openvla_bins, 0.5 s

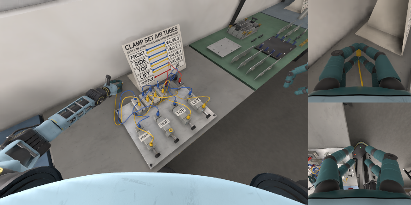R 555 -63 471, -12 60 79, 54 71 -45, 25, tips 19 -20 131, 19 21 131, -19 20 131, -19 -21 131. L -229 -121 791, 32 -43 85, 93 30 -19, 0, tips 19 4 132, 19 -7 133, -19 -10 133, -19 6 133. Base. Head 2 57. Camera 651, 0 -54 -84

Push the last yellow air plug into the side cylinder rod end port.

128 128 128 128 128 128 56 128 128 128 128 128 128 128 128 128 128 128 128 128 128 127 128 128 128 0 128 128 128 128 129 127 128 129 127 128 128 127 128 128 128 128 128
